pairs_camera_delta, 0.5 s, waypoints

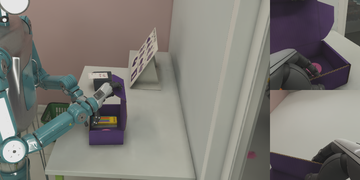R -83 0 1451, 55 -3 83, 51 -78 -37, 12, tips 15 33 124, 21 60 125, 5 61 125. L -212 159 1529, 1 99 -10, -99 0 -11, 13, tips 15 -32 124, 20 -60 125, 1 -61 125. Base. Camera 933, 5 -88 -47

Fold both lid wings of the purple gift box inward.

R: position x=-16 y=-9 z=-8 rotation rx=+0.0 ry=-0.8 rz=+1.4 grip=+15 thumb thumb_x=+0 thumb_y=-8 thumb_z=+0 index index_x=+0 index_y=+8 index_z=+0 middle middle_x=-1 middle_y=+7 middle_z=+0 | L: position x=+0 y=-15 z=-1 grip=+14 thumb thumb_x=+0 thumb_y=+7 thumb_z=+1 index index_x=+1 index_y=-9 index_z=+0 middle middle_x=+3 middle_y=-7 middle_z=+1 | base forward=+0 left=+0 turn_left=+0.0
